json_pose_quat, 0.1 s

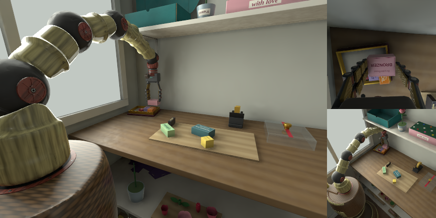R 810 -182 100, 1 0 -100, -28 -96 0, 74. Base. Camera -268 -357 330, 96 10 -27, 9 -100 -2
{"arm": {"position": [0.810, -0.182, 0.100], "rotation": [0.002, -0.990, 0.140, -0.003], "gripper": 0.074}, "base": [0.000, 0.000, 0.000]}

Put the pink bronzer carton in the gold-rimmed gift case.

{"arm": {"position": [0.825, -0.166, 0.098], "rotation": [0.000, -0.995, 0.103, -0.007], "gripper": 0.072}}
